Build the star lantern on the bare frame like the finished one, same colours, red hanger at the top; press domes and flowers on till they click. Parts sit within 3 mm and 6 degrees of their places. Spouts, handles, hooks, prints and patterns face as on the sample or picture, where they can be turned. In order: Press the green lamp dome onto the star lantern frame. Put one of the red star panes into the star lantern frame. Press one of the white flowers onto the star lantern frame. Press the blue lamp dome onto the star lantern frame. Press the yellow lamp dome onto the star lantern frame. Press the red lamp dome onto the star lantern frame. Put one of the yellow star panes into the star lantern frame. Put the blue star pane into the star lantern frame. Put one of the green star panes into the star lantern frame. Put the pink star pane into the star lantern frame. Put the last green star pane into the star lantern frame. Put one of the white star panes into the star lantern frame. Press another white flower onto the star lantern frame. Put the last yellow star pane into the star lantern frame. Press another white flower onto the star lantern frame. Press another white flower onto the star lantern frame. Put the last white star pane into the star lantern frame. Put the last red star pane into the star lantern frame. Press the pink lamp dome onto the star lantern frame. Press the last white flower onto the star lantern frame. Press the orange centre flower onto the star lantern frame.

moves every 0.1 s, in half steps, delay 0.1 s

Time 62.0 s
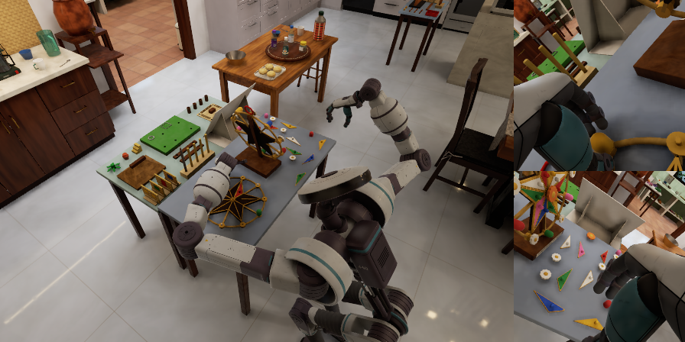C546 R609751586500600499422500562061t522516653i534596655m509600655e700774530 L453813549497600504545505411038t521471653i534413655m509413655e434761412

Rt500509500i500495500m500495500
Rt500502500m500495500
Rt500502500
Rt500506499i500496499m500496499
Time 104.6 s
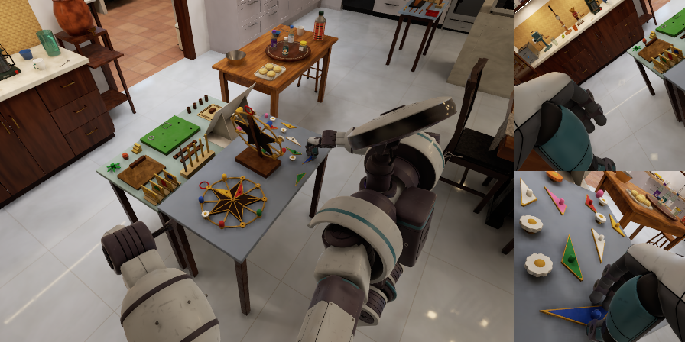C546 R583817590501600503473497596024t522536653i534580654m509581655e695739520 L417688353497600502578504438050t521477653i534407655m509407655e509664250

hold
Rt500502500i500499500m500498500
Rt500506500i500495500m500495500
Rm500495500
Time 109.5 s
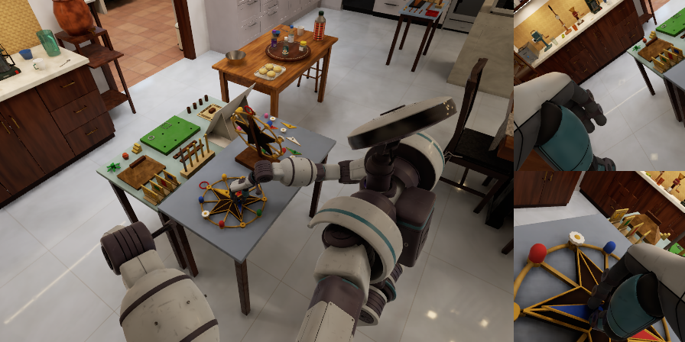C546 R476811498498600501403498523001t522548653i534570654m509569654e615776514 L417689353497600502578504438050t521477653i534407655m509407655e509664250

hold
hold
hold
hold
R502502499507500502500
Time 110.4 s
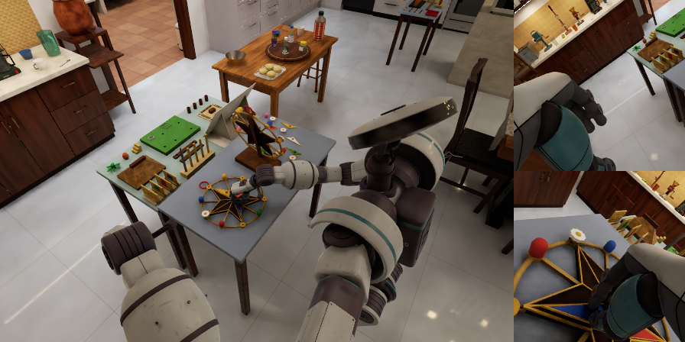C546 R477813498494600506403493522001t522548653i534570654m509569654e617777512 L417689353497600502578504438050t521477653i534407655m509407655e509664250

R502504491
R500500487
R502502491
R501506498496498499500
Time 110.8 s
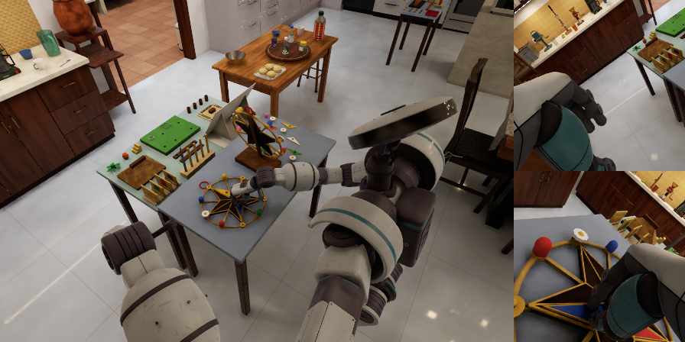C546 R477813496494600506403493522001t522548653i534570654m509569654e617778511 L417689353497600502578504438050t521477653i534407655m509407655e509664250

R499508504493500498500
R498508509493500498500
R498510507495500497500
R500500500500500500500
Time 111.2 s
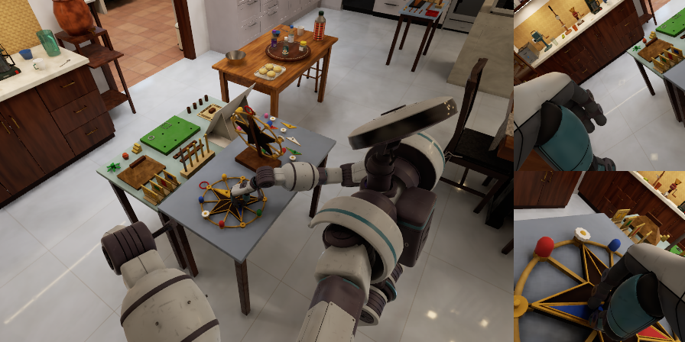C546 R477815497495600502403495522001t522548653i534570654m509569654e617777512 L417688353497600502578504438050t521477653i534407655m509407655e509664250

hold
hold
hold
hold
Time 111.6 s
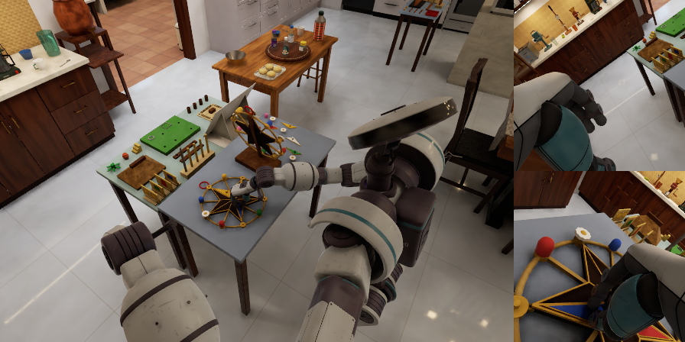C546 R477815497495600503403495522001t522548653i534570654m509569654e617778512 L417688353497600502578504438050t521477653i534407655m509407655e509664250

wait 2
Rt500504499i500498499m500498499
Rt500499500i500501500m500501500
hold
Rt500499500
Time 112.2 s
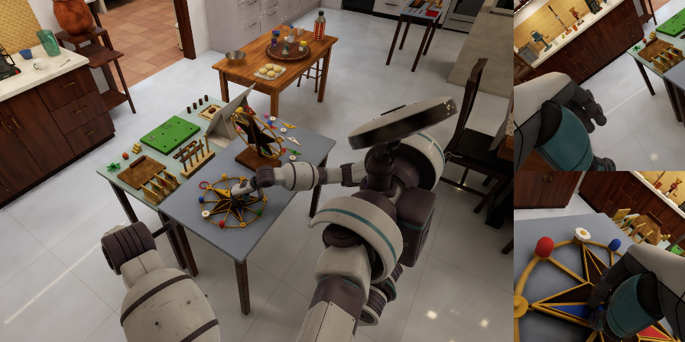C546 R477815497495600503403495522002t522548653i534571655m509570654e617778512 L417688353497600502578504438050t521477653i534407655m509407655e509664250

Rt500499500i500501500m500501500
Rt500498500i500502500m500502500
Rt500493500i500505500m500506500
R501500502t500492500i499506500m500507500
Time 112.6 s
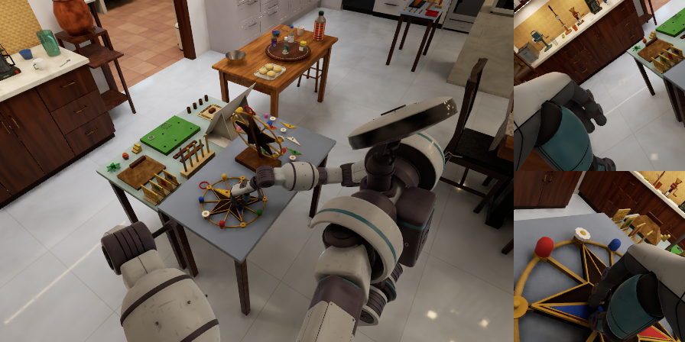C546 R477815497495600503403495522007t522545653i534574655m509573654e617778512 L417689353497600502578504438050t521477653i534407655m509407655e509664250

Rt499492500i500504500
Rt499497500i499500500m500501500
R498492499i500498500
R496478499t500499501i500501500m500501501
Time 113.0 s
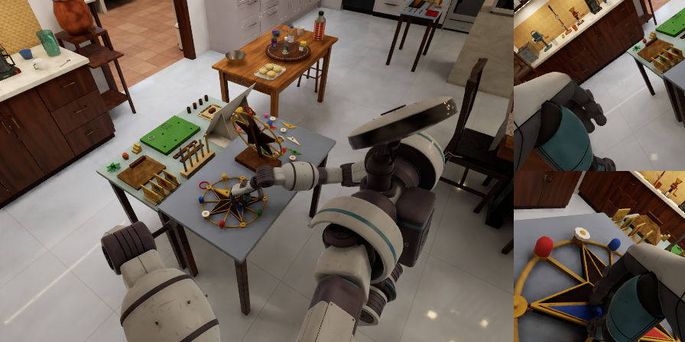C546 R477814497495600503403495522018t521539653i533577655m509577654e617778512 L417689353497600502578504438050t521477653i534407655m509407655e509664250

R509462503t500497501i500503500m500504501
R533454511499502498500m500503500
R564458521499506498500i500502500
R590468530500508500500
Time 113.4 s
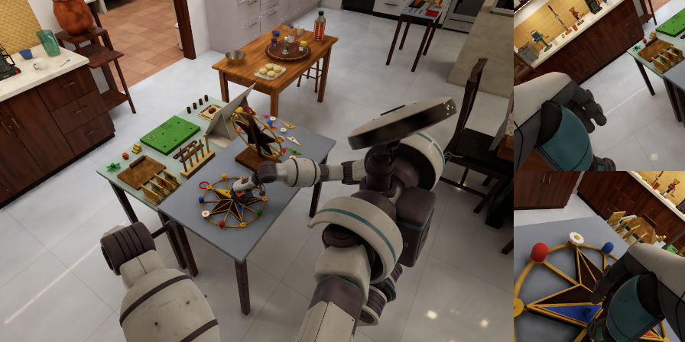C546 R483806499496600503403495524023t521536654i533580655m509580654e621775515 L417689353497600502578504438050t521477653i534407655m509407655e509664250

R605480538500510500500
R610488540499510498500
R608492541499510498500e611462523
R608496541499508498500e613454523
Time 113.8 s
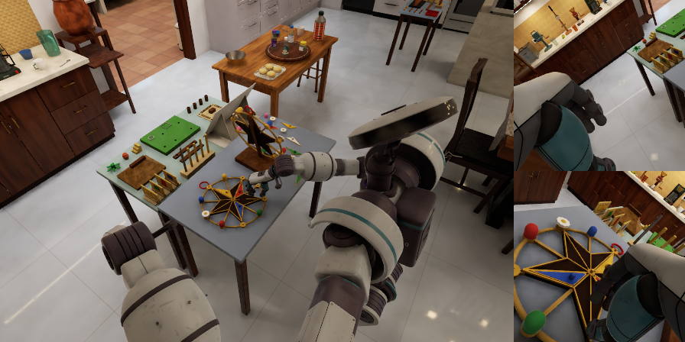C546 R505803507496600503405495531024t521536654i533580655m509580654e643770520 L417688353497600502578504438050t521477653i534407655m509407655e509664250

R607498544500508500500e614448520
R605500546499510498500e613442517
R605498550500510500500e611430515
R601496553500510500500
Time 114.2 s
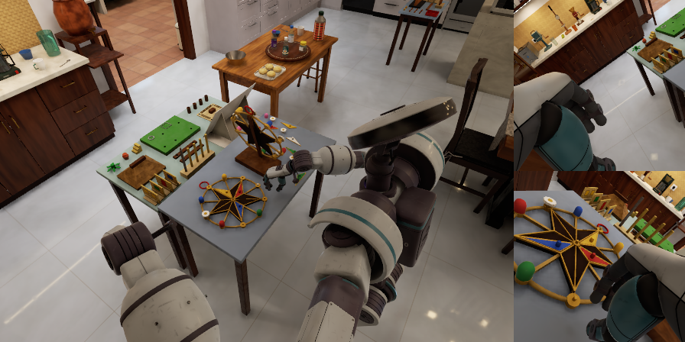C546 R526802517495600503407494537024t521536654i533580655m509580654e667758523 L417688353497600503578504438050t521477653i534407655m509407655e509664250

R602504555499508498500
R597502559500508500500
R594500564500510500500
R593500566499510498500
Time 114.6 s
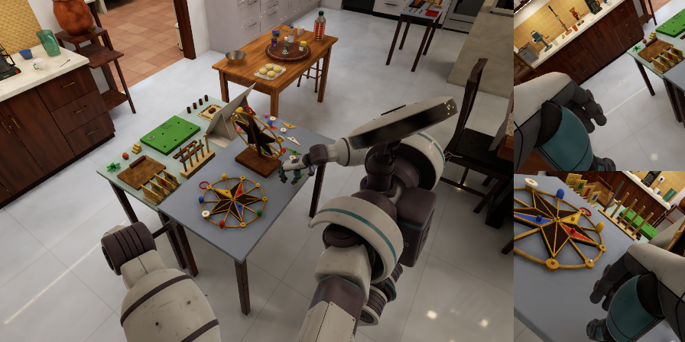C546 R547802529495600503410494543024t521536654i533580655m509580654e688738526 L417689353497600502578504438050t521477653i534407655m509407655e509664250

R587498574499508498500
R580500581499508498500e546362528
R572500587498510499500
R563496594499510498500
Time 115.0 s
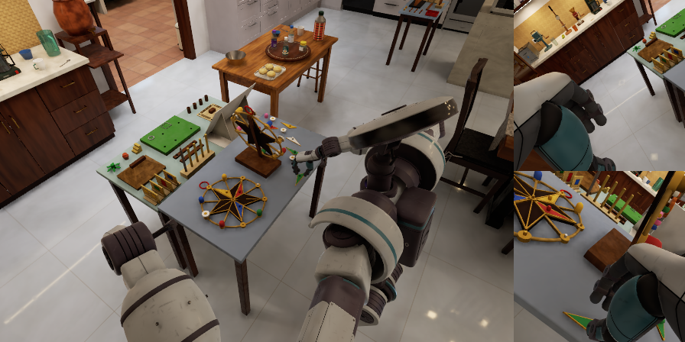C546 R564802546496600503413495548024t521536654i533580655m509580654e698711532 L417688353497600502578504438050t521477653i534407655m509407655e509664250

R551498602499510496500
R538496608499510496500
R523498612499510498500
R506500613499512498500
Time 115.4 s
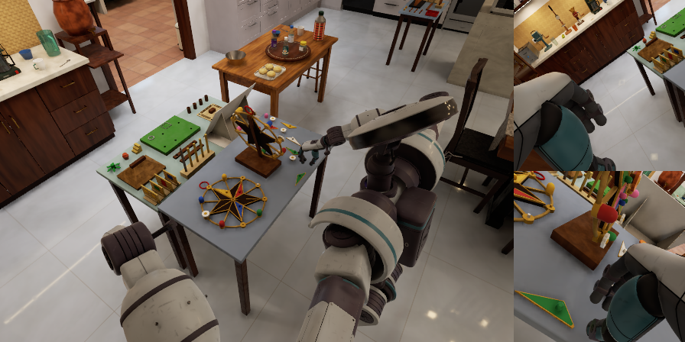C546 R572801567498600502416497554024t521536654i533580655m509580654e697696536 L417689353497600502578504438050t521477653i534407655m509407655e509664250

R490506614500514500500
R472510610500514500500
R458516604502516501500
R445518597504516501500
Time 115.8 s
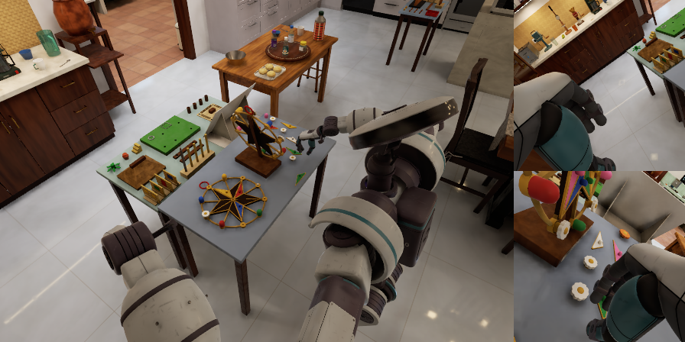C546 R567803590498600501422497562024t521536654i533580655m509580654e692716534 L417688353497600502578504438050t521477653i534407655m509407655e509664250

R448522578504514501500
R458522556504510501500
R474518531
hold
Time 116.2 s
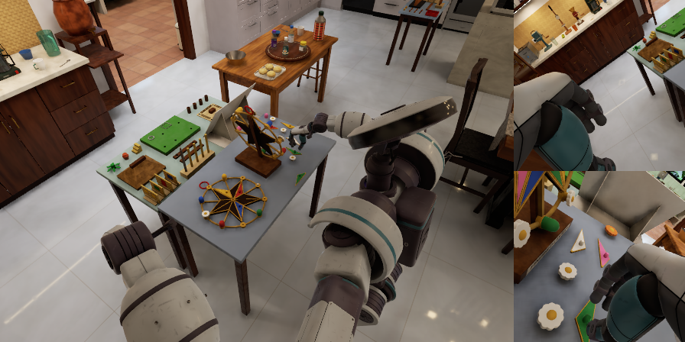C546 R559807602498600503427496568024t521536654i533580655m509580654e681732534 L417689353497600502578504438050t521477653i534407655m509407655e509664250

R498502501
hold
hold
R500512500
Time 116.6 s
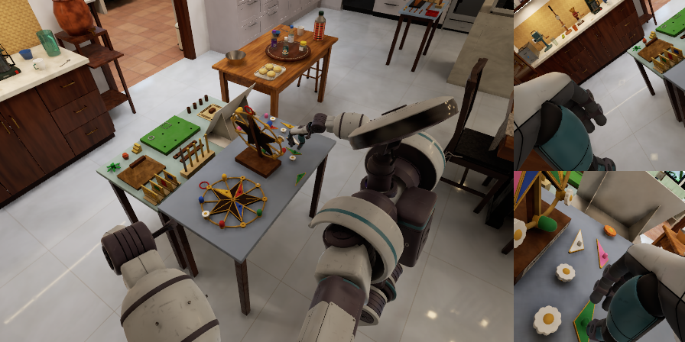C546 R559807602498600504427496568024t521536654i533580655m509580654e681733534 L417688353497600502578504438050t521477653i534407655m509407655e509664250

R501526502
R502540501
R500540500
R500536500
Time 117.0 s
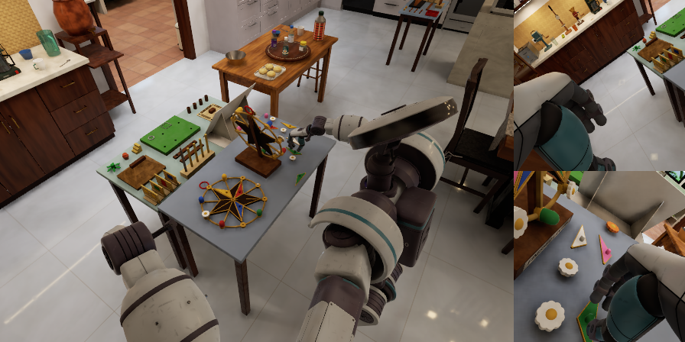C546 R559814603498600504427496568024t521536654i533580655m509580654e680736532 L417689353497600502578504438050t521477653i534407655m509407655e509664250

R501526502
R500516500
R499508498500502500500
hold
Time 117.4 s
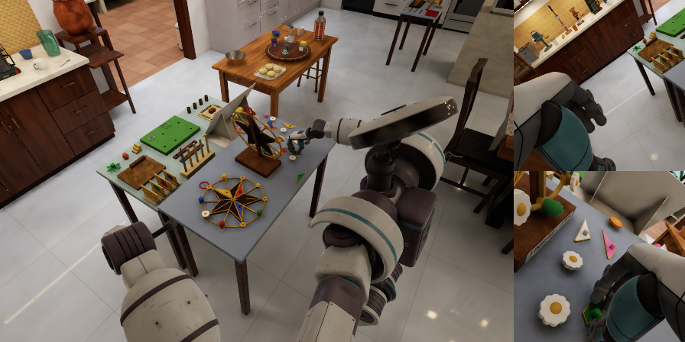C546 R559817603498600504427496568024t520536654i533580655m509580654e679738532 L417688353497600502578504438050t521477653i534407655m509407655e509664250

R500504500t501502500i500499500
Rt501505500i500496500m500496500
Rt501506500i500495500m500495500
Rt501507500i500495500m500495500
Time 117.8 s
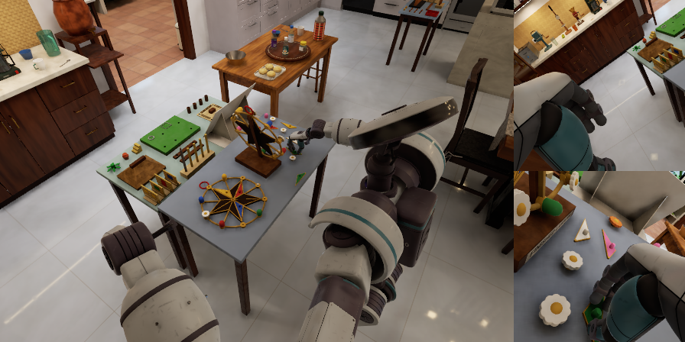C546 R559817603498600504427496568017t521539654i533577655m509577654e679738532 L417689353497600502578504438050t521477653i534407655m509407655e509664250

Rt501506500i500494500m500495500
Rt500506500i500494500m500495500
Rt500508499i500494500m500495500
Rt500508499i500499500m500495500
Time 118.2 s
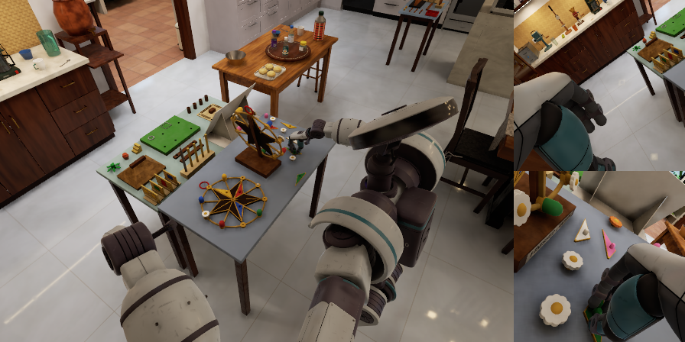C546 R559817603498600504427496568006t521545654i534571655m509571655e679738532 L417689353497600502578504438050t521477653i534407655m509407655e509664250

Rt500503499i500498499m500499500
Rt501506498i499496499m500498499
Rt501509497i499494498m500497498
Rt501511496i499493498m500495497
hold
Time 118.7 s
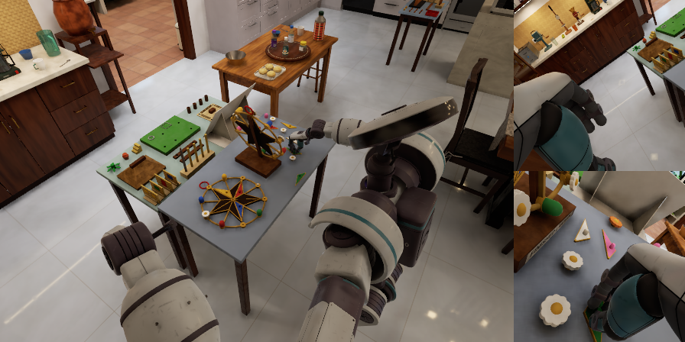C546 R559817603498600504427496568002t521547653i534569655m509570654e679738532 L417689353497600502578504438050t521477653i534407655m509407655e509664250

Rt501511497
hold
hold
hold
R502488499
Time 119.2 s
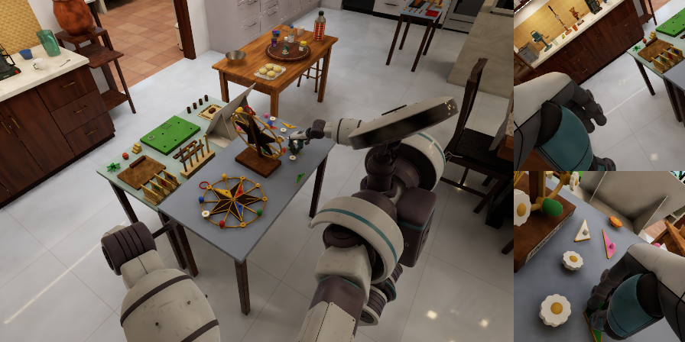C546 R559817603498600504427496568001t521548653i534569655m509569654e679738532 L417688353497600502578504438050t521477653i534407655m509407655e509664250

R505470494500498500500
R517444480501492502500t501509497m499497499
R532428461501488502500t501507497i499496498
R546424443500482500500t501508497i499495498
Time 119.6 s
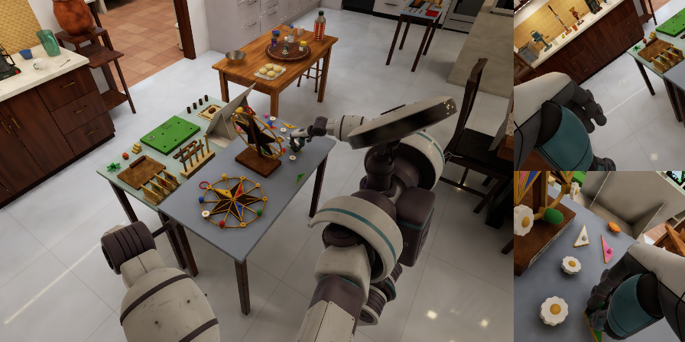C546 R562808599497600504424495565000t521548653i534569655m509569654e686729533 L417689353497600502578504438050t521477653i534407655m509407655e509664250

R551432426500476500500t501509497
R545450420500474500500t501511497i498494498m500496498
R537466420498474501500
R528478419496472501500t501510497
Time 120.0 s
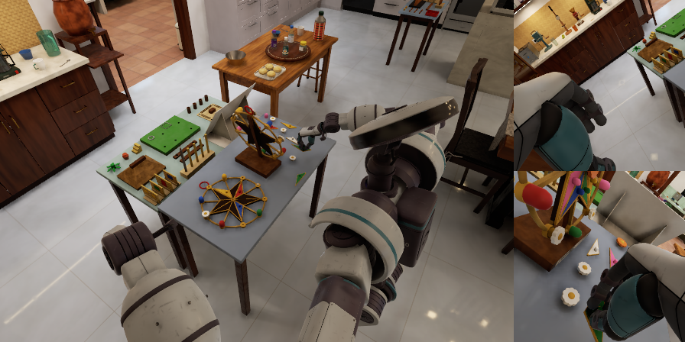C546 R571797584496600505415494552000t521549653i534569655m509568654e696699536 L417688353497600502578504438050t521477653i534407655m509407655e509664250

R520486406496466501500e488354522
R508498393498462501500
R490512388499460502500
R475524386498460501500
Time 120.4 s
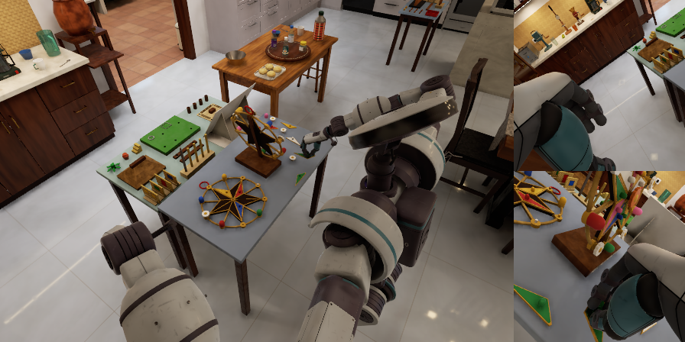C546 R572796564494600504404493528000t521549653i534569655m509568654e694680538 L417689353497600502578504438050t521477653i534407655m509407655e509664250

R458530394498464501500e514602485
R445528399498470499500e514640477
R432522403498474499500t501508497i499495498m500497499e500660473
R423514408499476498500t501507498m500498499e479660473
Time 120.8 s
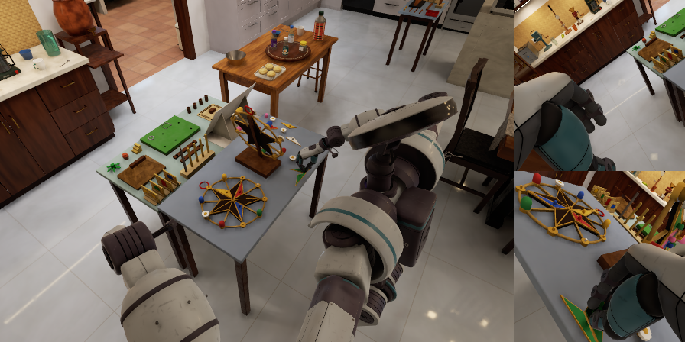C546 R562801543494600502400494507000t521549653i534569655m509568654e696705534 L417688353497600502578504438050t521477653i534407655m509407655e509664250

R418510412499480496500i499495499e460654476
R413506417499484496500
R408502423499486496500t501507498
R404502428499486496500
